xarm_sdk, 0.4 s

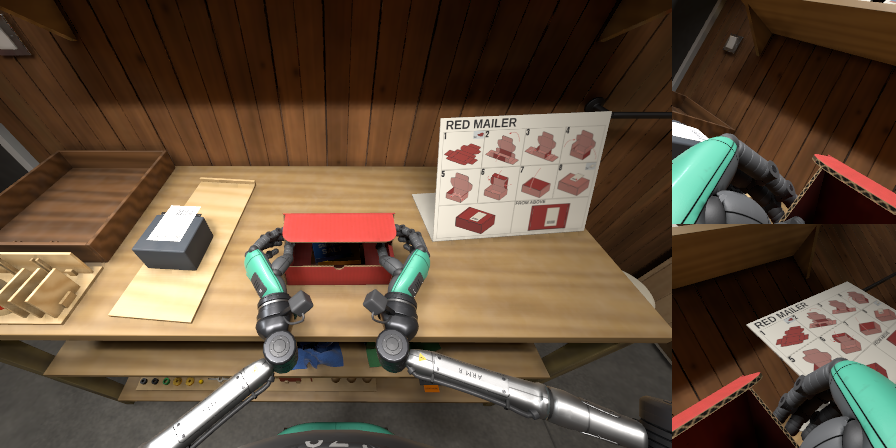R 457 -113 982, 94 30 -18, 35 -86 38, 25, tips 15 27 124, 21 68 125, 4 66 125, -13 67 122, -27 68 109. L 456 105 983, 93 -31 -19, -36 -84 -40, 0, tips 17 -38 124, 22 -56 126, 4 -49 125, -12 -52 121, -27 -48 109. Base. Head 0 45. Camera 97 0 1402, 69 0 -73, 0 -100 0
right.set_servo_cartesian([457.3, -113.1, 981.8, 114.9, -65.1, 85.1])
right.set_gripper_position(219)
right.move_thumb(15.5, 27.0, 124.3)
right.move_index(20.9, 67.8, 125.5)
right.move_middle(4.5, 65.8, 125.2)
right.move_ring(-12.7, 66.7, 121.6)
right.move_little(-27.5, 68.1, 109.4)
left.set_servo_cartesian([455.9, 105.3, 982.8, -115.2, -64.1, -85.5])
left.set_gripper_position(0)
left.move_thumb(17.1, -37.9, 124.0)
left.move_index(22.0, -55.9, 126.0)
left.move_middle(4.5, -49.2, 125.2)
left.move_ring(-12.4, -52.0, 121.0)
left.move_little(-27.1, -48.5, 109.5)
base.move(0.0, 0.0, 0.0)
head.move(-0.1, 44.6)

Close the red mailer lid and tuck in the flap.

right.set_servo_cartesian([389.3, -129.2, 1027.1, 119.4, -55.2, 77.7])
right.move_thumb(15.7, 27.1, 124.0)
right.move_index(20.9, 66.6, 125.3)
right.move_middle(4.5, 66.0, 125.3)
right.move_ring(-12.7, 66.7, 121.7)
right.move_little(-27.5, 68.4, 109.5)
left.set_servo_cartesian([456.0, 103.7, 980.6, -115.9, -63.7, -85.3])
left.move_thumb(12.4, -46.4, 120.9)
left.move_index(20.9, -45.4, 122.2)
left.move_middle(4.6, -47.2, 124.2)
left.move_ring(-12.2, -52.3, 120.9)
